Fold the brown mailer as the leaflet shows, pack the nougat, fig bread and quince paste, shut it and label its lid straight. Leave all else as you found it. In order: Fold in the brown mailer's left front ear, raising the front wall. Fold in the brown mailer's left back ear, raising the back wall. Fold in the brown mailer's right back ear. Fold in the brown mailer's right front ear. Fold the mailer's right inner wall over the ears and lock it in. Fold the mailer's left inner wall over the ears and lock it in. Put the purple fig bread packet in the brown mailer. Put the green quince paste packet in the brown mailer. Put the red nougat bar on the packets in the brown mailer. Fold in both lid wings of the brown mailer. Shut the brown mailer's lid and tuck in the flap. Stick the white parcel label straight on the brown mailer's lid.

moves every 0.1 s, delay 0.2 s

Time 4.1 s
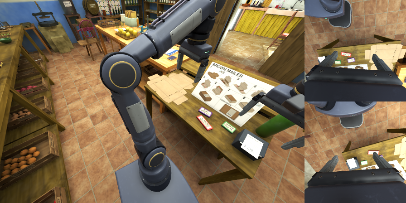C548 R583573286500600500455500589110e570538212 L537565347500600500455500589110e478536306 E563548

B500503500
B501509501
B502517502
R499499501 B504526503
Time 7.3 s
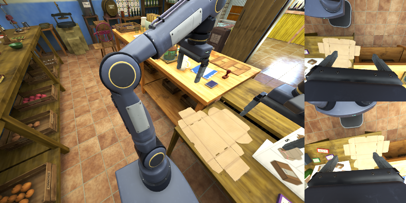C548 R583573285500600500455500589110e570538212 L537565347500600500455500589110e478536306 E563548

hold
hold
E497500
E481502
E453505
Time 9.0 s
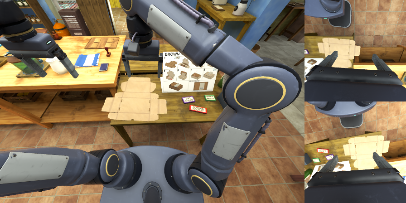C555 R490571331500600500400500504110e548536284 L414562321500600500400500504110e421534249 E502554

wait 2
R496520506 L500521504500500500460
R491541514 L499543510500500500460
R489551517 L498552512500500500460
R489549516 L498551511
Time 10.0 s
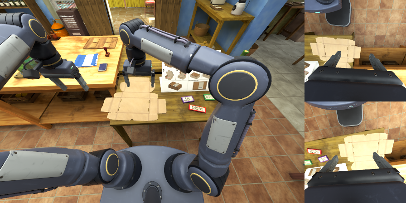C555 R483596340500600499400500503110e544539291 L412589327500600499400500503083e421534249 E502554

R489547515500500500500 L499549511500500500460
R489548516 L499550511501500501460
R489547516 L498549511
R490547515 L498549511
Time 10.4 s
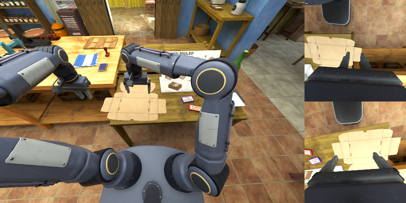C555 R478618347502600499400502503110e538545299 L411612332500600499400500503025e421534257 E502554

R490547516 L498549511
R489547516501500500500 L499549511
R489547516e483531521 L499550511
R490547515 L498550509
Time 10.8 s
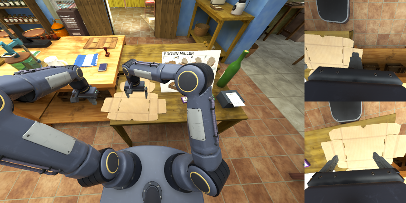C555 R473639355502600499400502503110e530555308 L410634337500600500400500503000e419537270 E502554

R492549512 L499550506
R494547508 L500547503
R498528504 L501528500
R501509500 L501509499
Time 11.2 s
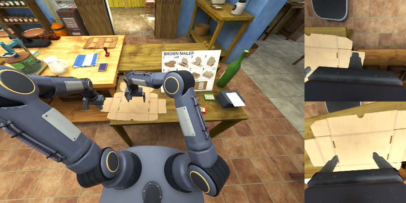C555 R469661361502600500400502503110e523569316 L409657342500600500400500503000e416543286 E502554

hold
L501498499
hold
hold
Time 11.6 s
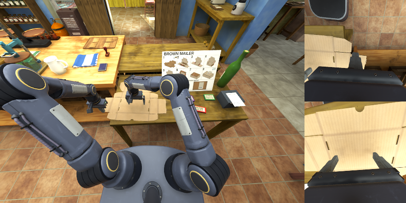C555 R468668362502600500400502503110e521573318 L409664342500600500400500503000e415546291 E502554

L502498499
R501498498
hold
hold
hold
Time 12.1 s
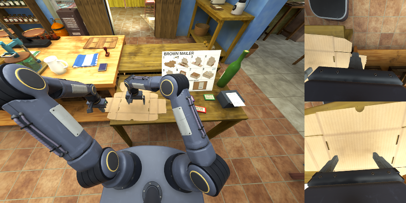C555 R468668362502600500400502503110e521573318 L409664342500600500400500503000e415546291 E502554

R501510500 L501503499
R500519500500500499500 L500507499
R500519499 L500509499
R500513499 L500508499
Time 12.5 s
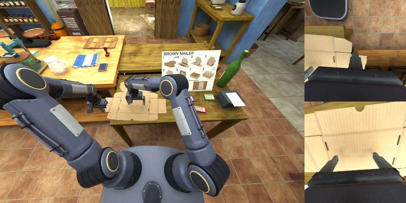C555 R468671362502600500400502503110e520573318 L409665342500600500400500503000e415546291 E502554

R502511499
R502510499
R502511499 L501500499
hold
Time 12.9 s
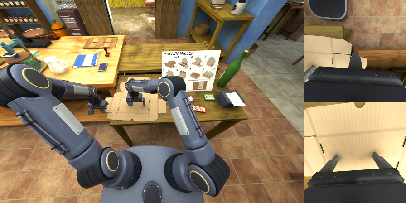C555 R467676363501600500400501503110e519577320 L409668342500600500400500503000e414548294 E502554

hold
L500499500
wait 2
R503512498 L500511500
R504513497 L500522501
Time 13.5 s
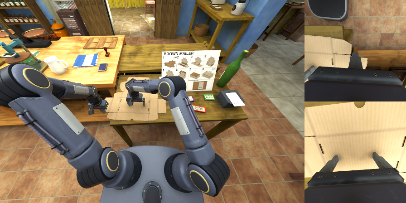C555 R467676363500600500400500503109e519577321 L409668343500600500400500503000e414548294 E502554

L501520501
L502511500
L506504499
L510500499
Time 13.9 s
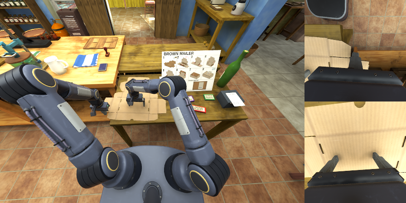C555 R467676363500600501400500503109e519577320 L409675343500600500400500503000e413552299 E502554

L508497499
L506494499500500499500
L507490499
L508487499
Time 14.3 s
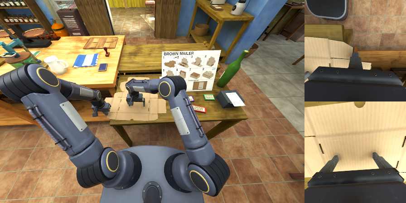C555 R467676363500600501400500503109e520577320 L411676343499600500400499503000e414552300 E502554

L509483499
L511480499
L515479499
L520479499
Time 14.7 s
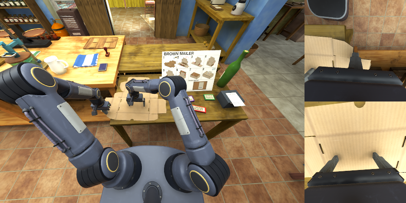C555 R467676363500600501400500503109e520577320 L412671343499600500400499503000e415549297 E502554

L524482499
L528485499
L531490499
L532494498
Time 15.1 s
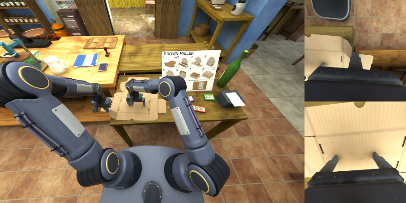C555 R467676363500600501400500503109e519577321 L418662343499600500400499503000e419544292 E502554

L534501498
L533508499
L530516499
L525521499
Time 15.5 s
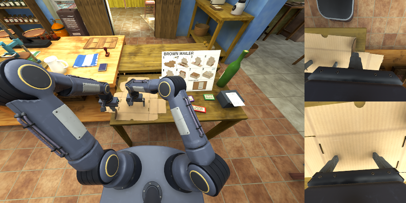C555 R467676363500600501400500503109e519577320 L432660342500600500400500503000e423542292 E502554

L516524499
L509524499
L502516499
L497506497
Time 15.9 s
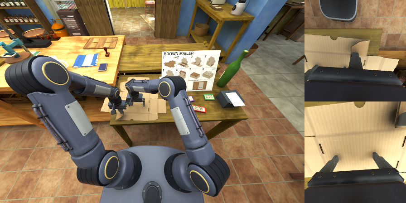C555 R467676363500600501400500503109e519577320 L442669342500600500400500503000e428546300 E502554

L486493486
L476484473
L473488463
L477497462
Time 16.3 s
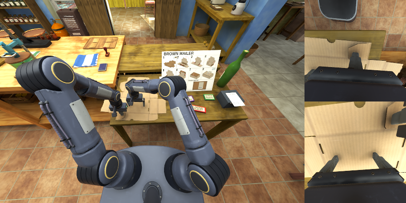C555 R467676363500600500400500503109e519577320 L440672339500600500400500503000e427547300 E502554

L483500476
L490499495
L496496507
L500492512
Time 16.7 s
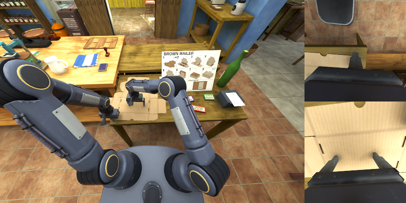C555 R467676363500600501400500503109e519577321 L430669326500600500400500503000e422542290 E502554

L501489514
L501487514
L501486516
L501486520
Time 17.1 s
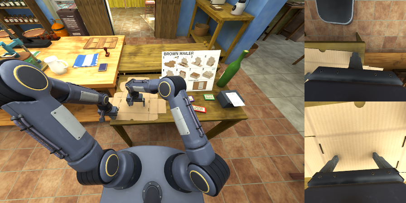C555 R467676363500600501400500503109e519577320 L429666330500600500400500503000e422542289 E502554

L502488524
L502491526
L502496527
L501500526
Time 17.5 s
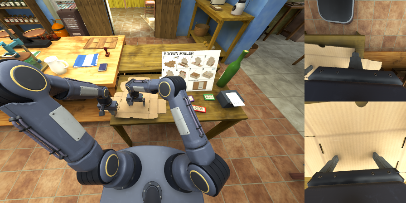C555 R467676364500600501400500504110e519577321 L429660337500600499400500503000e422541289 E502554

R504513496 L501505526
L501509524
L502510520
L501510516
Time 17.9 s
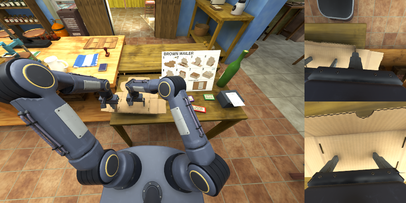C555 R467676363500600501400500503110e519577321 L430659348500600500400500503000e422544294 E502554

L501507510
L500502504
L500488497
L497475495
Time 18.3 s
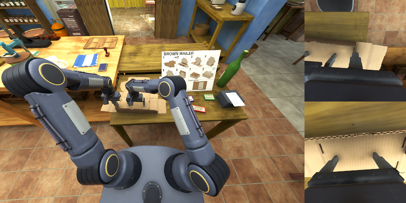C555 R467676363500600501400500503110e519577320 L430661355500600500400500503000e423547300 E502554

L485481510
L474496530
L472507542
L475512546
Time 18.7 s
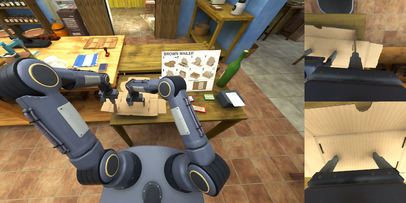C555 R467676363500600501400500503110e519577321 L427654356500600500400500503000e422545296 E502554

L478515547
L481517544
L485524538
L488528531
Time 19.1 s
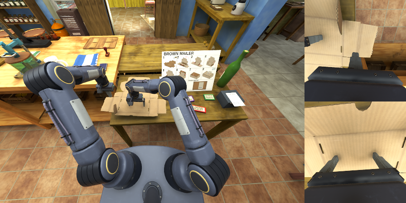C555 R467676363500600501400500503110e519577320 L415659375500600500400500503000e420558310 E502554

L493519518
L498506505
L501499500
hold
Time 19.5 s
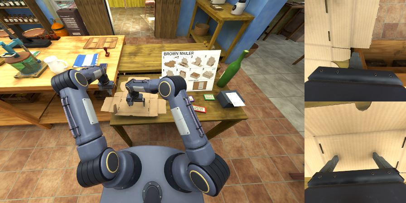C555 R467676363500600501400500503110e519576320 L410669388500600499400500503000e419572320 E502554

L501501500
R504514496 L503511502
R504515496 L504520503
L503518502
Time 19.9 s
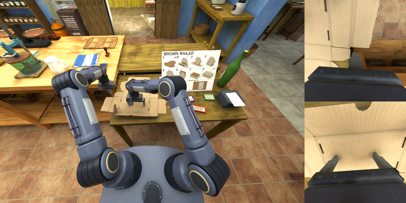C555 R467676363500600501400500503110e519577320 L410669389500600500400500503000e419572321 E502554

L502511501
L506505500
L510500499
L508496499
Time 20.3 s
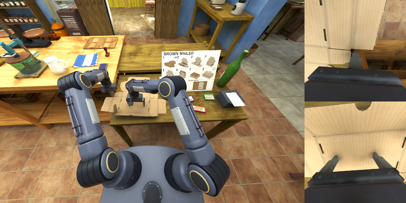C555 R467676363500600501400500503110e519577320 L411676390500600500400500503000e419577324 E502554

L507495499500501499500
R504515496 L507492499
L508488499
L510484499
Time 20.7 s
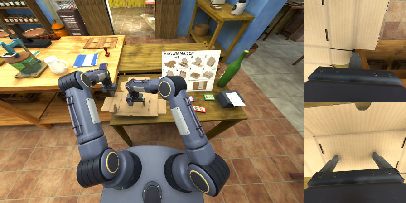C555 R467676363500600501400500504110e520577320 L412675390499600500400499503000e420576324 E502554

L512480499
L516479499
L520480499
L525482498
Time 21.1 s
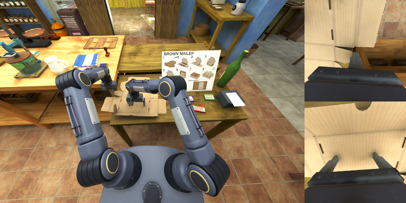C555 R467676363500600501400500504110e520577320 L414669390499600500400499504000e422572322 E502554

L529485498e508490497
L532490498e509492498
L532494498
L534501498
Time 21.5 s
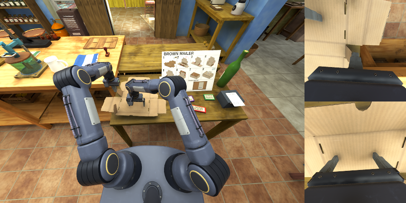C555 R467676363500600501400500503110e519577320 L423661390500600500400500504000e425567320 E502554

L533508498500502500500
L528516498500508500500
L524521498500515500500
L516524499500519500500
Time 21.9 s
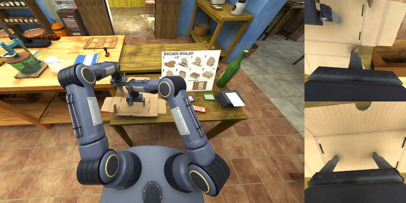C555 R467676363500600501400500503110e519577320 L437662389500600500400500505000e431565321 E502554

L509524499500520500500
L503516499500519500500
L499508500500519500500
L494498503500519500500
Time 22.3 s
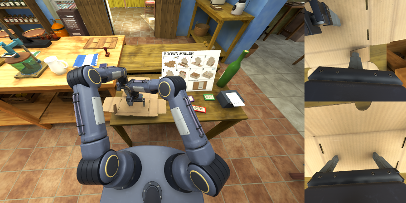C555 R467676363500600501400500503110e519577320 L445672389500600500405500530000e433570324 E502554

L488492505500519500500
L487490505500518500500
L487489504500518500540
L490490502500519500540
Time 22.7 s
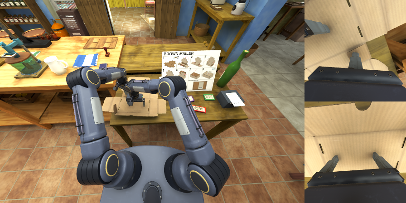C555 R467676363500600501400500503110e519577320 L442672390500600500418500557000e429572325 E502554

L491492501500518499540
L493494500499518499540
L493495499498518500540
L495496498498518500540
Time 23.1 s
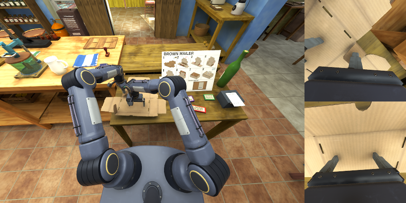C555 R467676363500600501400500503110e519577320 L438668391501600500436501577000e425572324 E502554

L495496498498519499540
L495496497498518499540
L495496497498518500540
L495496497498519500540
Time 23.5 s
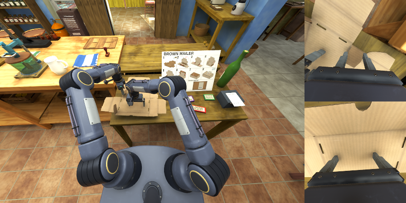C555 R467676363500600501400500503110e519577320 L435666391501600496461504592055e423574323 E502554

L495496496498518499500
L495496497498518499500
L495496497498517499500
L497498498499511500500
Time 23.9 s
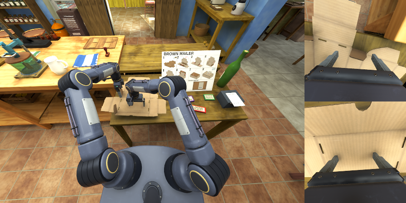C555 R467676363500600501400500503110e519577320 L432665390500600493488507599110e421574323 E502554

hold
hold
hold
L502499495499500500500
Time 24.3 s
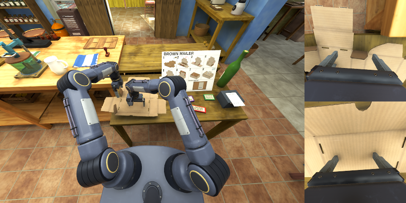C555 R467676363500600501400500503110e519577320 L431664389500600491505509600109e420575323 E502554

L502498490498500500500
L501493488497500500500
L500489487496500500500
L501487486496500500500
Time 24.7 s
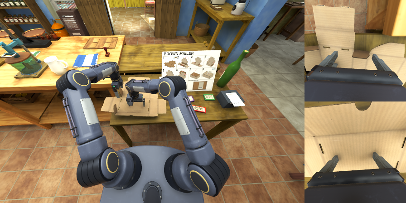C555 R467676363500600501400500503110e519577320 L431663387500599490505510599109e420574322 E502554

L500486483495500500500
L500489478495500500500
L500492475
L499496473497500500500
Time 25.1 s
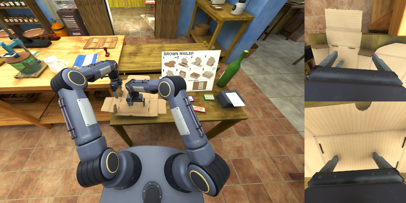C555 R467676363500600501400500503110e519577320 L431658381500599485505515599110e419570319 E502554

L499499472
L498503472
L498506472497499500500
L498510475
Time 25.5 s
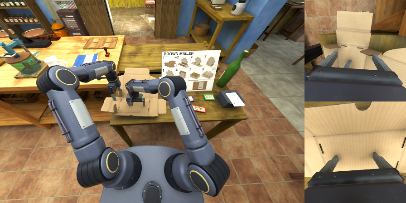C555 R467676363500600501400500503110e519577320 L431654372500599483505517598110e417563313 E502554

L498514477498500500500
L498516483501500501500
L499516490502500500490
L499512498
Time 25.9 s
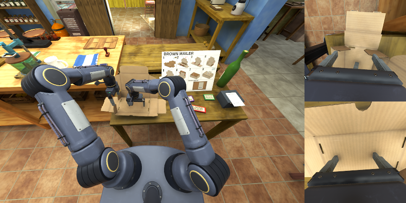C555 R467676363500600501400500503110e519577321 L430656363500599484504516599109e414558307 E502554

L500510504497500500480
L500510506
L501510505497499500484
L501510506500499500500
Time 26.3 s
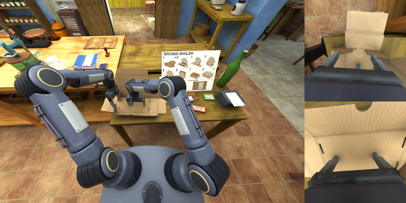C555 R467676364500600501400500503110e519577321 L430659362499599488505512599093e414557306 E502554

L502509506501500500490
L502510506503500500500
L502510506504500499490
L503511507505500499500
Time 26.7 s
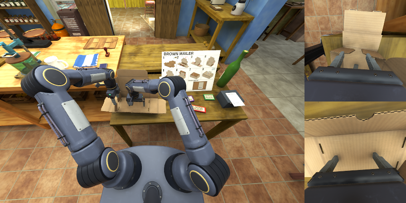C555 R467676364500600501400500503110e519577321 L430660364499599487504513599065e414559308 E502554

L503511506506500499491
L503513506508501499500
L502512505510500499485
L502514505513500499500
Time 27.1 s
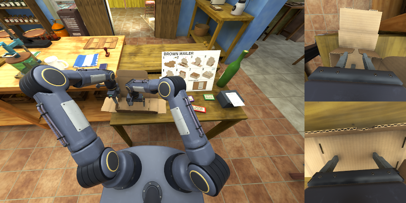C555 R467676364500600501400500504110e519577321 L431661366500600495504505600043e414558307 E502554

L502511504514500500500e496495491
L502509503510501500500e496499496
Le498503502
hold
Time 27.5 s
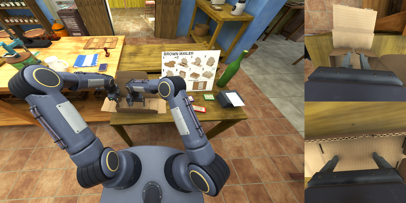C555 R467676364500600501400500503110e519577321 L431663368500599514504486599029e413555303 E502554

hold
R506494497501500502460 L501511501498500499494
R509473497503501507460 L501512500495500499489
R508455500506502510460 L501513499492499499500
